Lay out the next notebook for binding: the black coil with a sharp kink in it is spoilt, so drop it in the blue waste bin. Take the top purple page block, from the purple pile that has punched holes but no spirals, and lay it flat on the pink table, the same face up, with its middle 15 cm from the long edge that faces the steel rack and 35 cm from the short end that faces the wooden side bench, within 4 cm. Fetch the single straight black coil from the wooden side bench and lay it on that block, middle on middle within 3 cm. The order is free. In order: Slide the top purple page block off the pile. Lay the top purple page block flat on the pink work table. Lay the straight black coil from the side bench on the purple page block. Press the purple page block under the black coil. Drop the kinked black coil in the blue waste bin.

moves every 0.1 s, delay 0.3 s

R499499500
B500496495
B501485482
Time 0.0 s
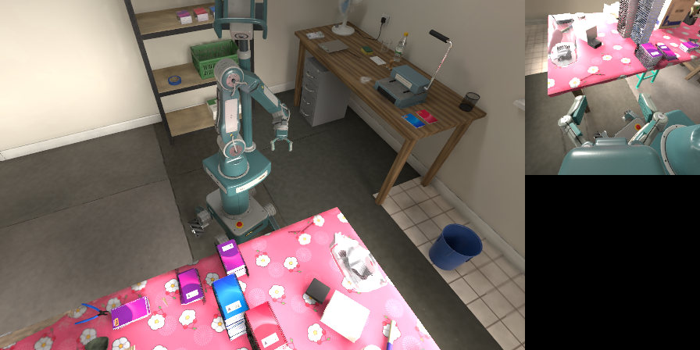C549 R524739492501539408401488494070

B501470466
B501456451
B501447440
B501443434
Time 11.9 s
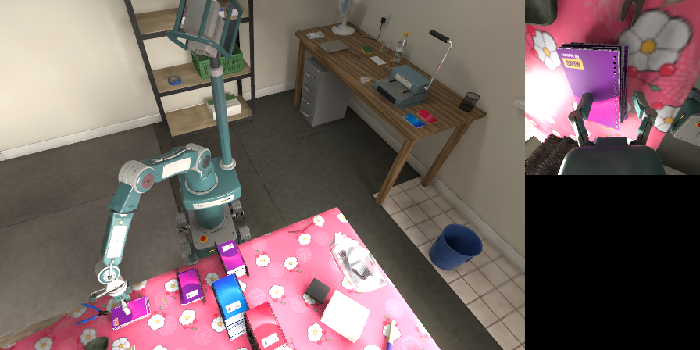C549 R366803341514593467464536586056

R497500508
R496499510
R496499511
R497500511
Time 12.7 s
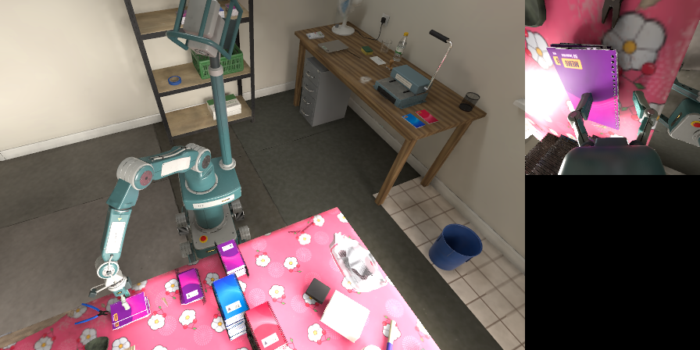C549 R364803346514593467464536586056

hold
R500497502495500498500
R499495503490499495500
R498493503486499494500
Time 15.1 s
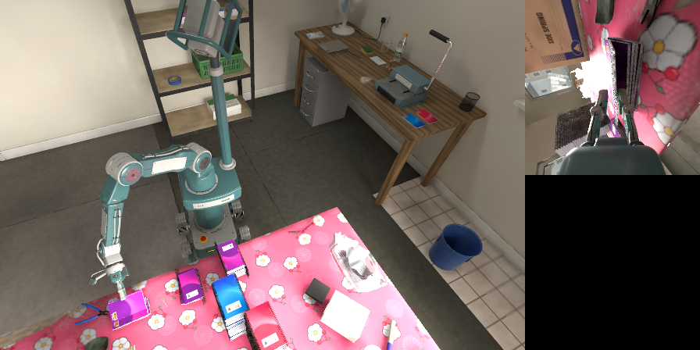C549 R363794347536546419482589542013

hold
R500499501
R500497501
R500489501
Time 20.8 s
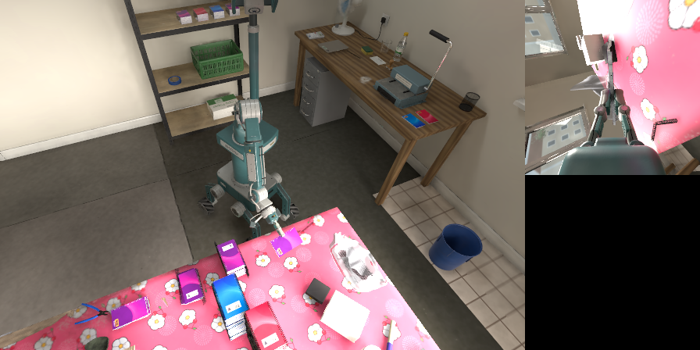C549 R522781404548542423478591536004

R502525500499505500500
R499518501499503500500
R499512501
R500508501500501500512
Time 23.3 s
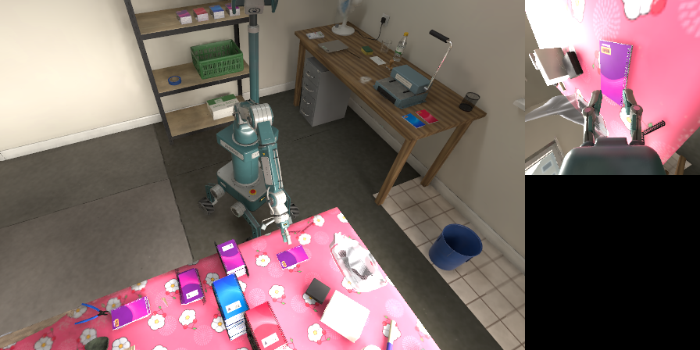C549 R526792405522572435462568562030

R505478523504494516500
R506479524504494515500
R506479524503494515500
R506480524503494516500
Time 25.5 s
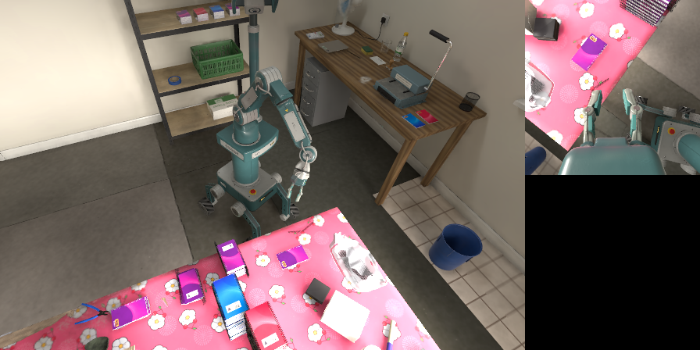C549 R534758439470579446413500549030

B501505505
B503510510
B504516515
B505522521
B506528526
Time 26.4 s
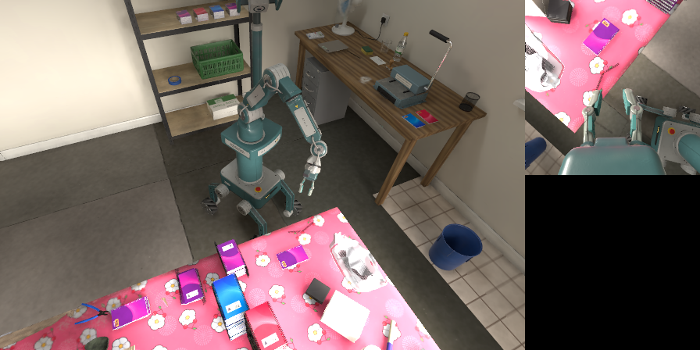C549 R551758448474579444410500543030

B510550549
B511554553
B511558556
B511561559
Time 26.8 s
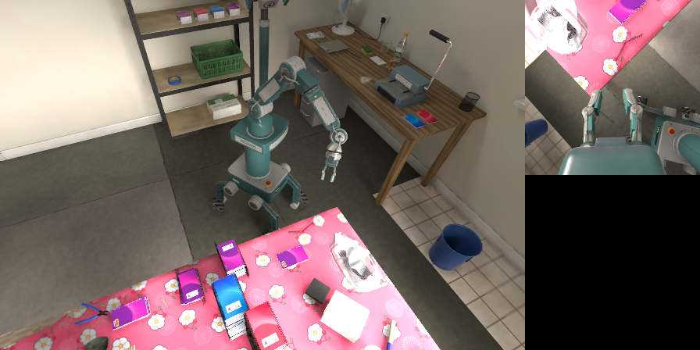C549 R576758465479579442406500534030

B511564562
B512566564
B513568566
B513570568
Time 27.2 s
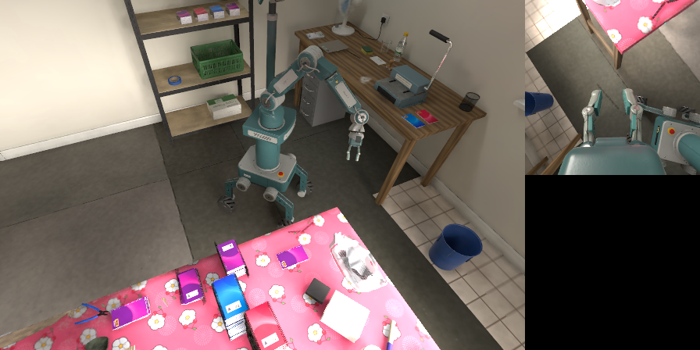C549 R617758503491579439401500515030

B512571569
B512572569
B513572570
B513572570
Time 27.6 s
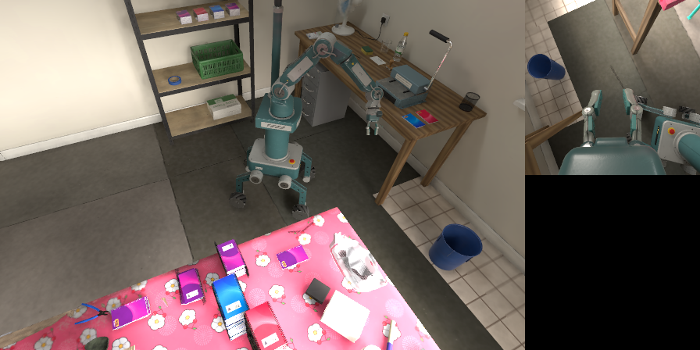C549 R653758551503579438400500495030

B513572570
B513572569
B513571569
B512568566
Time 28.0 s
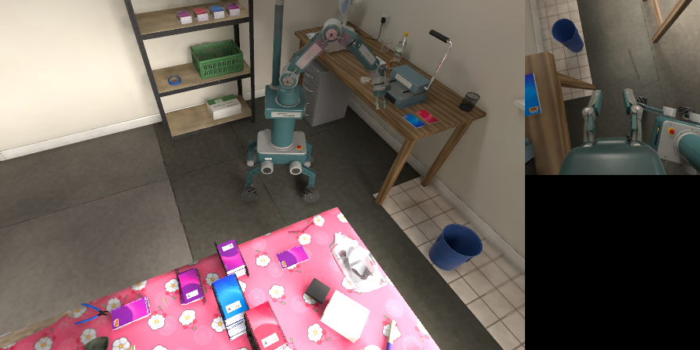C549 R679758609516579440403500474030

B512566565
B512564562
B511562560
B511558556
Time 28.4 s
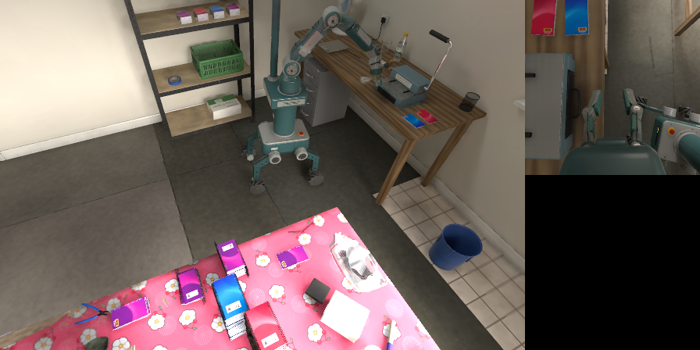C549 R693758670528579445411500455030

B510554552
B510550549
B509546546
B509542541
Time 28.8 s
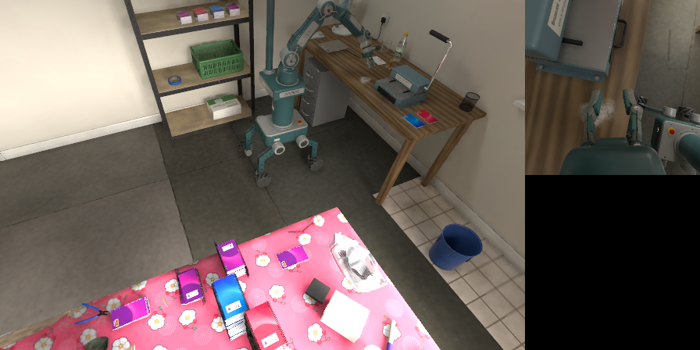C549 R694758725538578451421500439030

B508537536
B507532532
B506527527
B505522522
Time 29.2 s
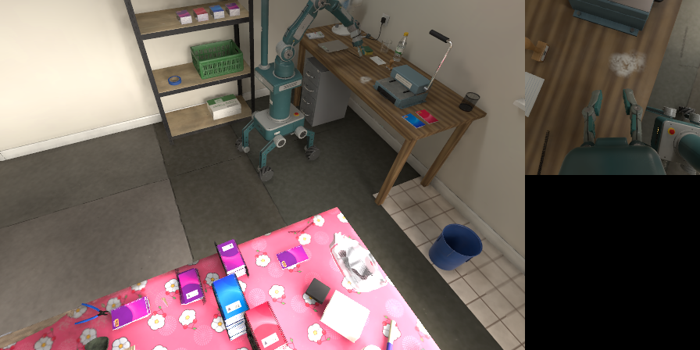C549 R688758766544578457430500429030

B504517516
B503512511
B501506506
hold
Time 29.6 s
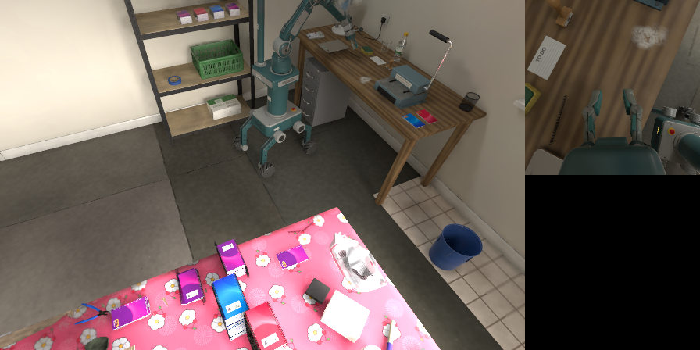C549 R681758791548578461436500423030

hold
R500499499
hold
hold
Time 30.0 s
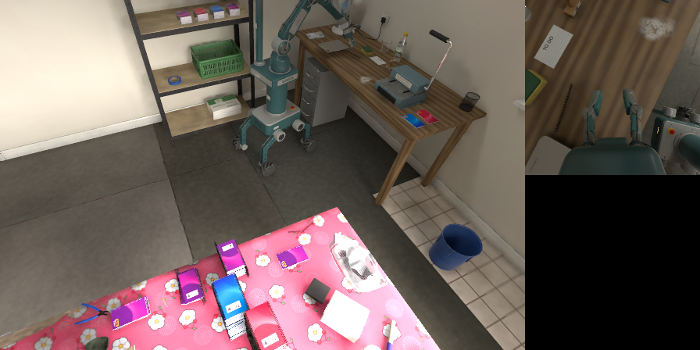C549 R679758797549579462438500422030

R504504507500502500500
R509510517500504500500
R514517528500507500500
R518521535500509500500
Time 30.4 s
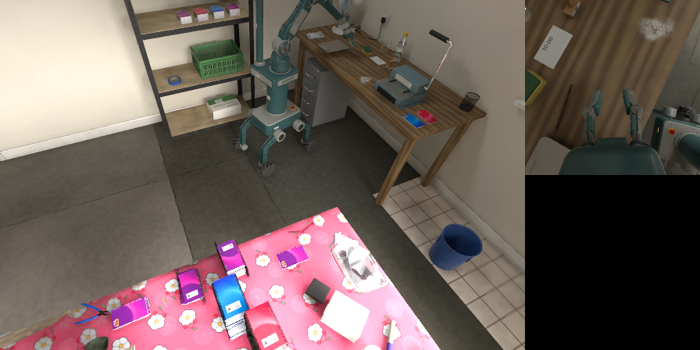C549 R680758797549579462438500422030

R519523538500510500500
R519523539500510500500
R520523538500509500500
R520525537500509500500
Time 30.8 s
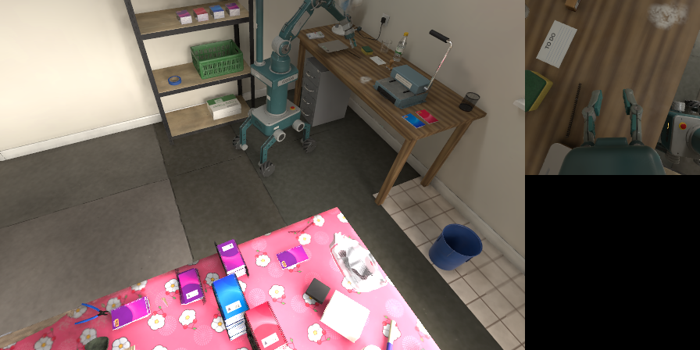C549 R686765808544579457430500428030

R515527529500508500500
R510530521500507499500
R506526512501505499500
R504520506501503500500
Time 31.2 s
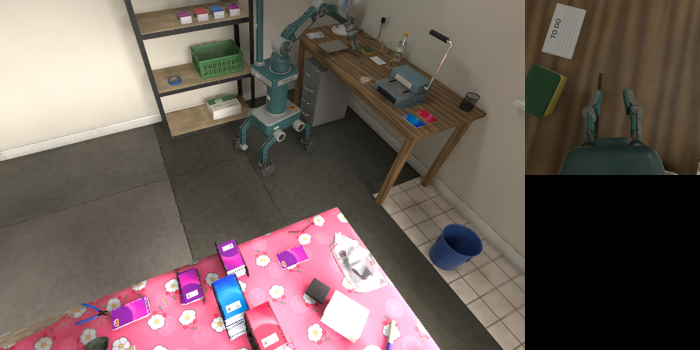C549 R695776825537579451421499439030

R502509502
hold
hold
hold
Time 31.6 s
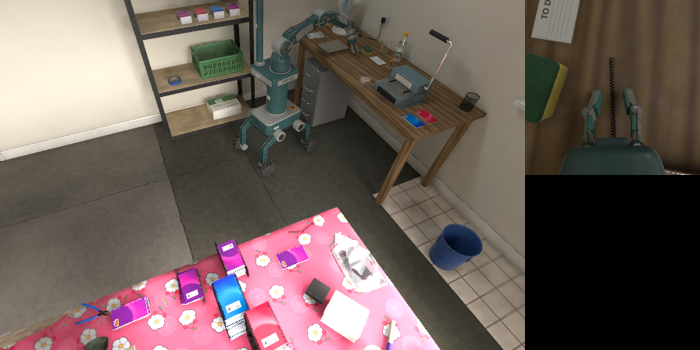C549 R699788831533579448416500446030

hold
hold
R500498498
hold
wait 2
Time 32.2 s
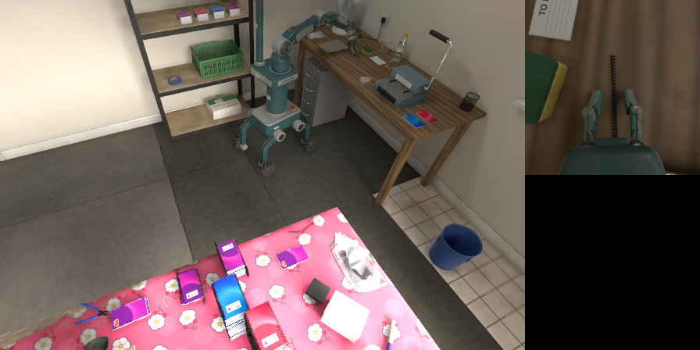C549 R699789832533579448416500446030

R499499499
R500501498
R500503497
R500504497500501500500
R500504498
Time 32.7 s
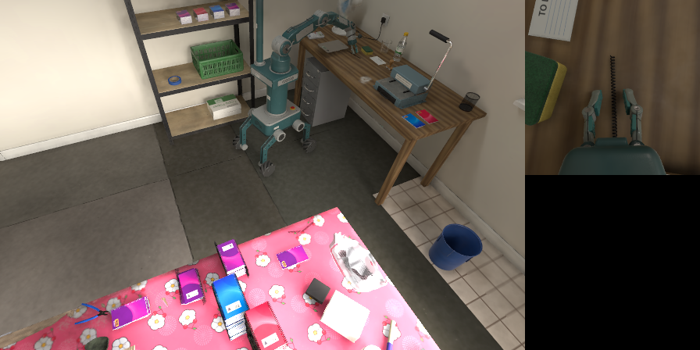C549 R699789831533579448416500446030

R500504498
R500504499
R499505499
R499505499
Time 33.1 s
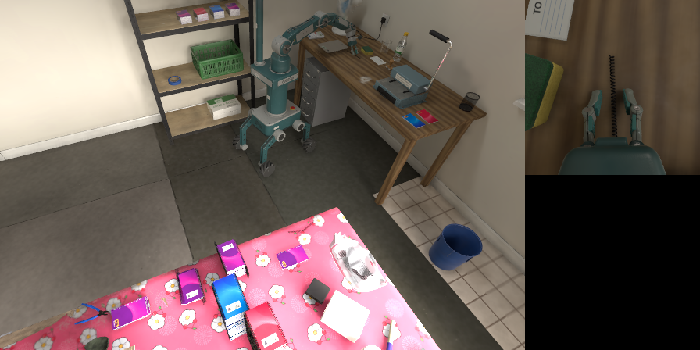C549 R699791831532579448415500447030

R499498499
hold
hold
hold
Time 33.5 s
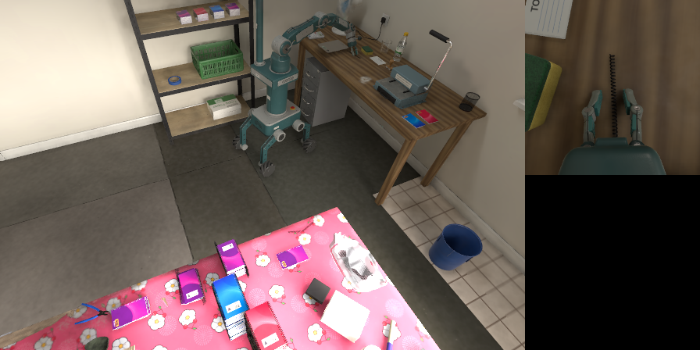C549 R699793830533579448415500447030

hold
hold
R499498499500500500483
hold
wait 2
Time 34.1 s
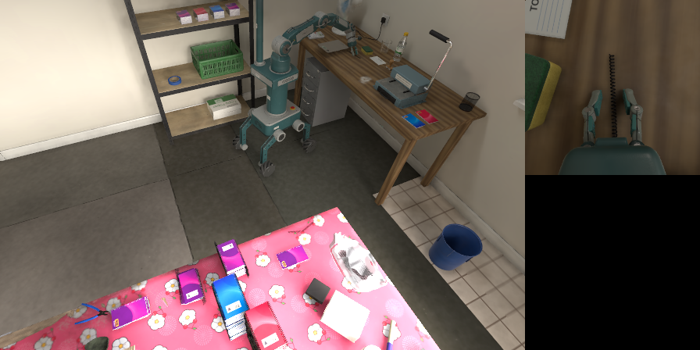C549 R699793830532579448415500447030

R500499499500500500487
hold
hold
hold
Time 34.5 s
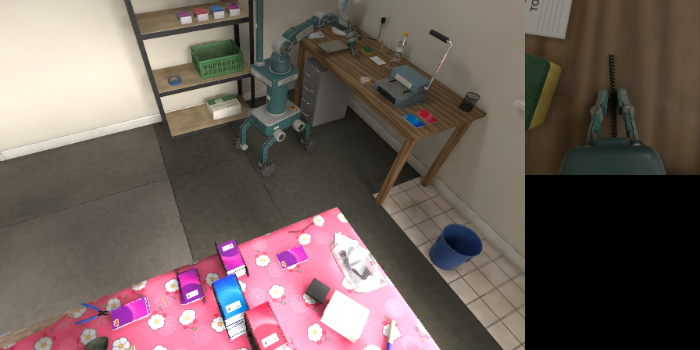C549 R699792830532579448415500447013

R499496498
R499488496500499500500
R499478493500498499500
R497467486500496500500
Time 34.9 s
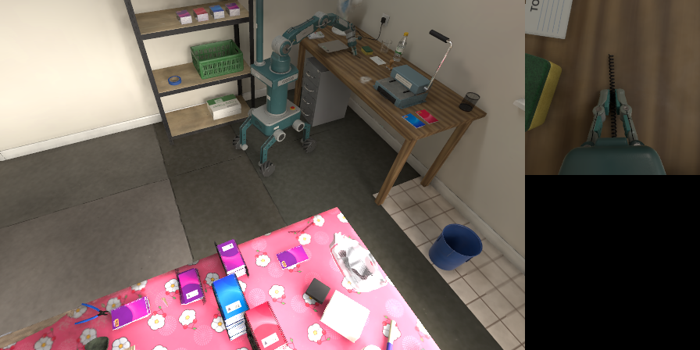C549 R699792830532579448415500447007

R495462478500495500500
R494465469501494500500
R493471462500492500500
R492474459500491500500
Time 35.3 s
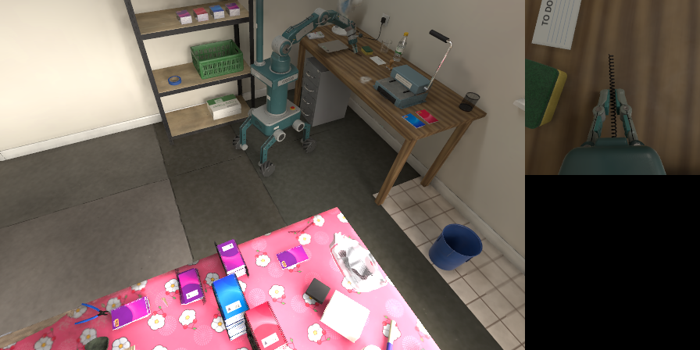C549 R699784827534579449417500444007

R492475459500491500500
R492475458500492500500
R493476461500492500500
R494481468500493500500
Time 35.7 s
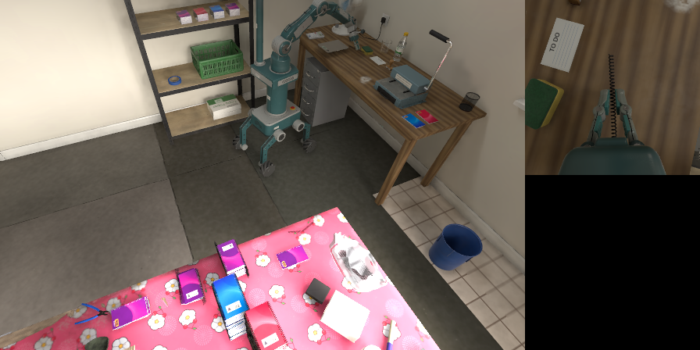C549 R695771812540579453424500435007

R495486476500495500500
R497491487
hold
hold
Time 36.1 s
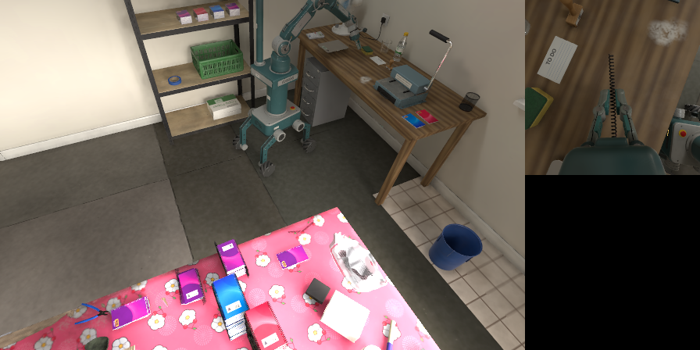C549 R692762796546579459433500426007

R499499500
hold
hold
R499499500
hold
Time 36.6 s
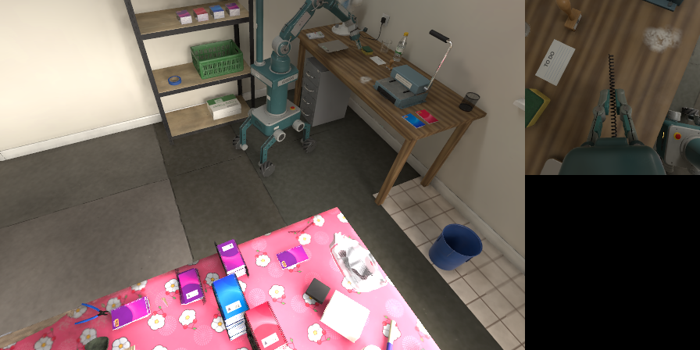C549 R691761793546579459434500425007

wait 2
B499498497
B498492490
B495484480
B492476470
B490469460
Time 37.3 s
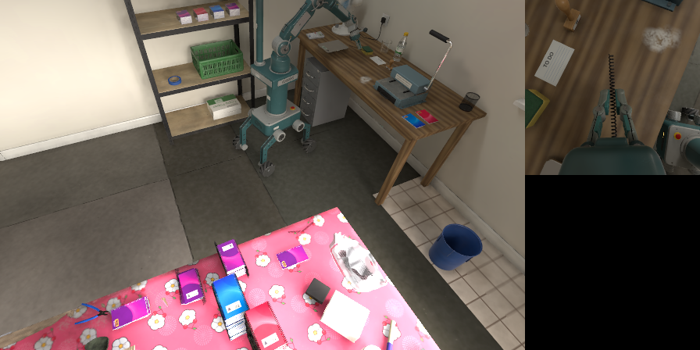C549 R692761792546579459434500425007

B488463451
B485458443
B482454437
B481449430
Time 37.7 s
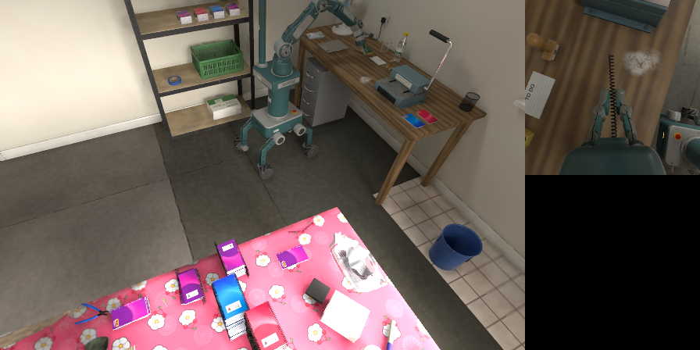C549 R696761770543579455428500431007

B480446426
B479444423
B477442421
R499498500 B477442420
